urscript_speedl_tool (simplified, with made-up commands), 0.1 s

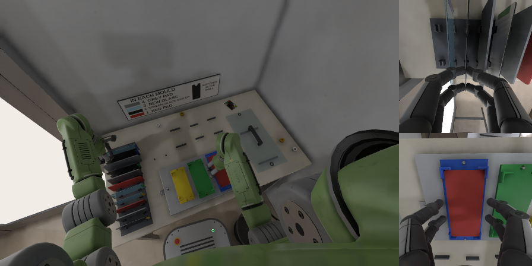R 102 786 293, 0 100 1, -93 1 -38, 81, tips 18 -49 147, 18 48 147, -18 48 147, -18 -48 147. L -425 743 333, 0 100 0, 36 0 -93, 0, tips 18 6 144, 18 -5 144, -18 -6 143, -18 6 143. Base. Head -15 58. Camera 822, 0 85 53, 100 0 0

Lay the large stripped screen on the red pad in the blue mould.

right: speedl(in_tool([-0.077, 0.058, -0.106, 0.42, -0.63, -0.71]), a=5)
right: rq_move(88)
right: set_thumb([0.000, 0.000, 0.000])
right: set_index([0.000, 0.000, 0.000])
right: set_middle([0.000, 0.000, 0.000])
right: set_ring([0.000, 0.000, 0.000])
left: speedl(in_tool([0.023, 0.003, -0.164, -0.05, -0.01, 0.04]), a=5)
left: rq_move(255)
left: set_thumb([0.000, 0.000, 0.000])
left: set_index([0.000, 0.000, 0.000])
left: set_middle([0.000, 0.000, 0.000])
left: set_ring([0.000, 0.000, 0.000])
set_base([0.000, 0.000, 0.00])
set_head([0.00, 0.00])
